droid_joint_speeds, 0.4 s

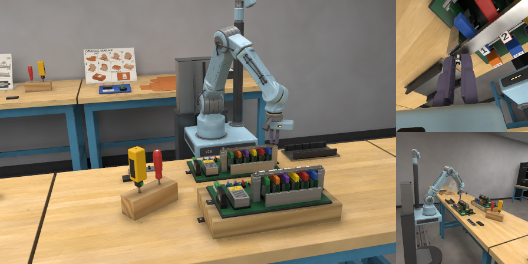R joints 1 30 23 106 -30 55 -134, 525 134 119, 0 0 -100, -52 -86 0, 9. Torso joints 517. Base. Camera 1901 -507 686, -92 22 -33, 24 97 -2

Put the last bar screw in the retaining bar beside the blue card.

[0.00, 0.01, 0.00, 0.00, 0.00, -0.02, 0.01, 1.00, 0.000, 0.000, 0.000, 0.000]
